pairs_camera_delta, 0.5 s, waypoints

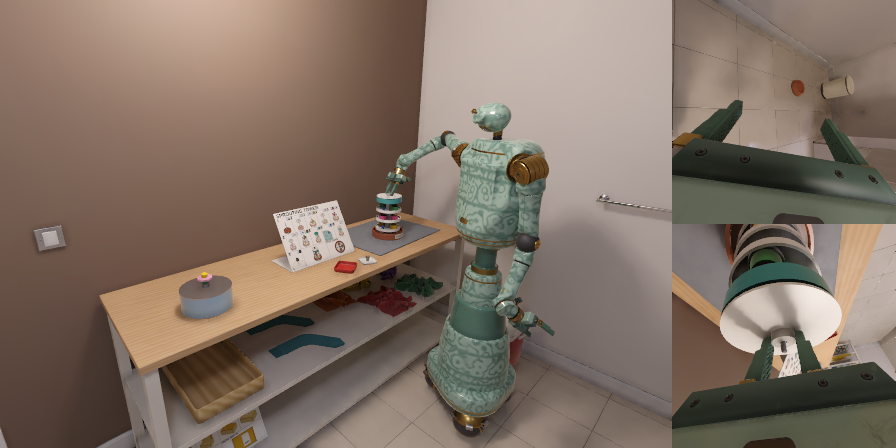R 322 -187 2172, -42 90 -6, 62 24 -74, 31. L 885 474 1575, 79 60 8, 34 -32 -89, 110. Base. Camera 1621, 0 -95 -30

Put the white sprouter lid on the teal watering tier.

R: position x=+0 y=+1 z=+1 rotation rx=-0.1 ry=+0.1 rz=+0.1 grip=+11 | L: position x=+0 y=+0 z=+0 | base forward=+0 left=+0 turn_left=+0.0
